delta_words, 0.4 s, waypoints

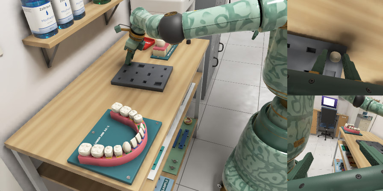R 413 453 1028, -49 10 -87, -82 -41 41, 110. L -103 540 982, -34 93 12, 33 0 94, 36. Camera 589, -4 61 79, 100 7 0

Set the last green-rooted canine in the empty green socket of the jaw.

R right 0 L right 1 close 36
